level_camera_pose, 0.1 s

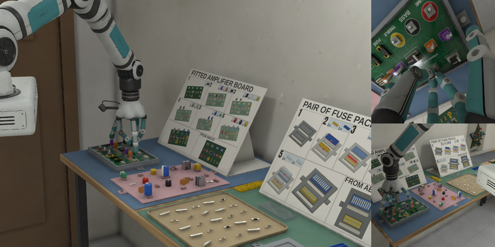R -185 610 1945, -1 100 0, 85 0 53, 2, tips 0 -7 146, 92 -30 144, 6 8 148, -6 8 147, -89 -29 145. Base. Camera 650, 0 27 96, 100 0 0
R454653736499600500585500553002t500500500i500500500m500500500r500500500l500500500 B500500500

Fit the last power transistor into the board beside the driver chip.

R454654736499600500585500553008t501520485m489485488r513480484
